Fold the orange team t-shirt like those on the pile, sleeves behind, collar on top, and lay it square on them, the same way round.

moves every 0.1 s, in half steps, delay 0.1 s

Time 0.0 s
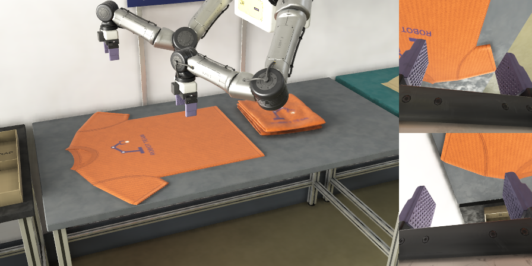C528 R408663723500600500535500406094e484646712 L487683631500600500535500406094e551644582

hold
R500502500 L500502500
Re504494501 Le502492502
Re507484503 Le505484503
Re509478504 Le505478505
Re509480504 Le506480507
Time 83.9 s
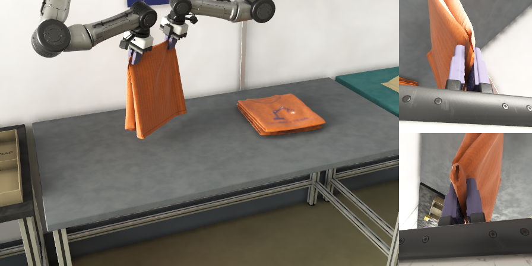C528 R469647705473594521575534443007e559614722 L438648664473594520424467556008e387609604

R503488524508526509500 L469488554508526510500
R503488522508526509500 L469488556510526508500
R503488524510526508500 L471488557510526508500
R501490522510526508500 L471490557510526508500
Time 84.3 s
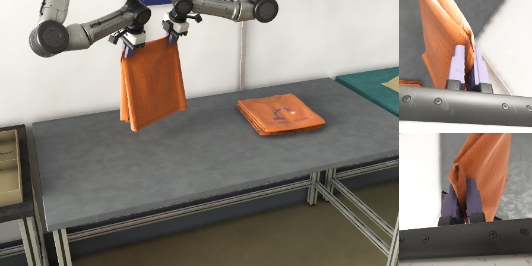C528 R470645710472591531560542432007e561614719 L431645676472591531439458568007e381612610

R499490523510524508500 L472490559510524508500
R499488523510524508500 L472488559510524508500
R499490523510524506500 L476490558510524506500
R497490523511522506500 L476490558511522506500
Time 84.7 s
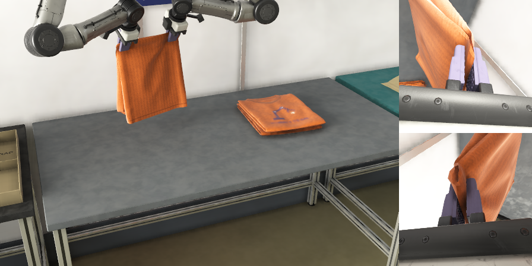C528 R470642715474587543545550426007e560615715 L425643688474587542455450574007e374616618

R494492522511520506500 L477492556511520506500e462508543
R496492519509520504500 L482494549509520504500e464506541
R496494517507518505500 L485494542509518502500e469502535
R497494515507514505500 L486494538507514503500e473500528
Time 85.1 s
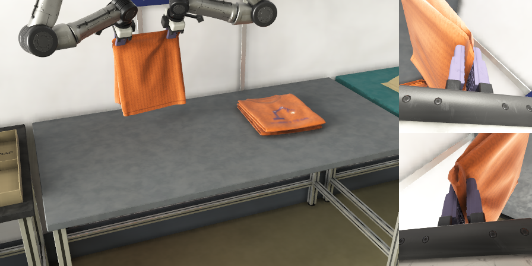C528 R469641720478582553532557424007e558617713 L421641700478582552468443576007e367617627

R499496513507512503500 L489494533507512503500e479500525
R498496511506510501500 L492496528507510503500e482500520
R496496509504508501500 L492498520504508501500
R497498507502506502500 L493498516502506502500
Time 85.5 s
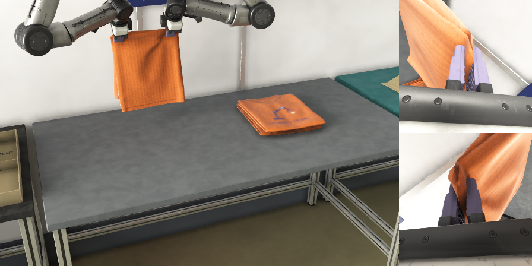C528 R469640722482579558525561424007e556618712 L419640707482580558475439576007e363617631

R499500504502504502500
L500500502
hold
hold
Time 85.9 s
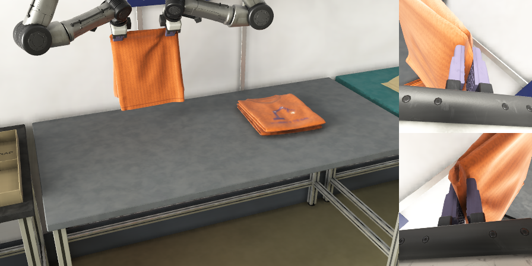C528 R469640723483579559522562425007e555618712 L418640708482579558477439576007e363617632

hold
hold
hold
hold
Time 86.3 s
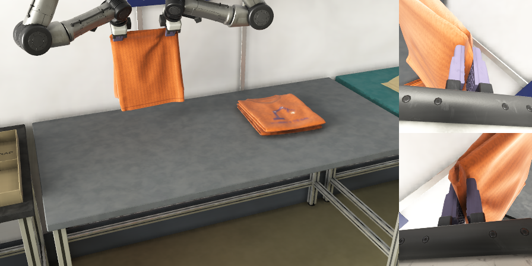C528 R469640723482579559522562425007e555618712 L418640708482579558477439576007e363617632

hold
hold
hold
hold
